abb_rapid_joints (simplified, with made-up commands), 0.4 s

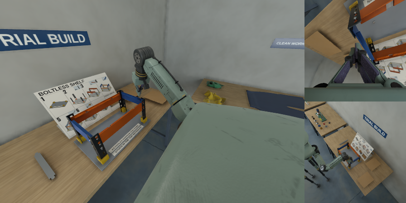R joints 97 95 -56 83 84 -100 15, 583 -504 216, 36 -21 -91, 50 87 0, 0. Torso joints 616. Base. Head -57 33. Camera 205 -75 516, 46 -70 -55, -84 -55 0
MoveAbsJ [97.2,95.2,-56.1,83.3,84.1,-100.5,15.3], v10, fine, tool0;
g_MoveTo 0.0;
Set_torso [616.2];
Set_base [0.0,0.0,0.0];
Set_head [-56.9,33.2];

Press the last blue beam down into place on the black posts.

MoveAbsJ [97.3,96.1,-56.8,82.8,85.1,-99.8,15.3], v10, fine, tool0;
Set_torso [612.0];
